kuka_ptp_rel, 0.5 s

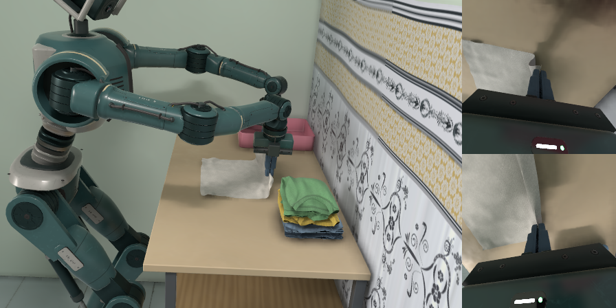R joints 81 15 -85 62 -93 82 -41, 570 -54 69, 0 15 -99, 100 -5 -1, 2. L joints 88 21 -99 55 99 -86 -60, 580 172 66, -12 -3 -99, 99 -5 -12, 2. Torso joints 339. Base. Camera 341 -1385 646, 8 93 -37, 100 -6 6

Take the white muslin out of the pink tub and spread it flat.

R: PTP_REL {A1 -1.09, A2 -5.13, A3 -0.31, A4 -11.73, A5 0.12, A6 -1.22, A7 -6.64}
R: GRIP(0.0)
L: PTP_REL {A1 -3.17, A2 -8.28, A3 1.03, A4 -17.94, A5 0.67, A6 -1.17, A7 -9.48}
L: GRIP(5.4)
